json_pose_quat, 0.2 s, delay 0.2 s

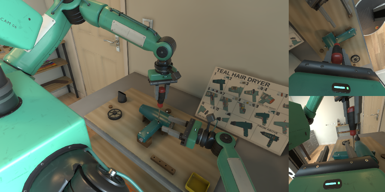R 471 -176 176, -17 99 0, 99 17 -1, 56. L 530 -94 244, 0 -1 -100, -78 62 -1, 29. Base. Camera 39 -394 651, 64 51 -58, 63 -77 2
{"right": {"position": [0.471, -0.176, 0.176], "rotation": [0.544, -0.457, -0.539, -0.453], "gripper": 0.056}, "left": {"position": [0.530, -0.094, 0.244], "rotation": [0.000, 0.433, -0.901, 0.003], "gripper": 0.029}, "base": [0.000, 0.000, 0.000]}

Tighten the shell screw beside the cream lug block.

{"right": {"rotation": [0.544, -0.456, -0.539, -0.453]}, "left": {"position": [0.529, -0.092, 0.242], "rotation": [0.004, -0.003, -1.000, 0.003], "gripper": 0.000}}
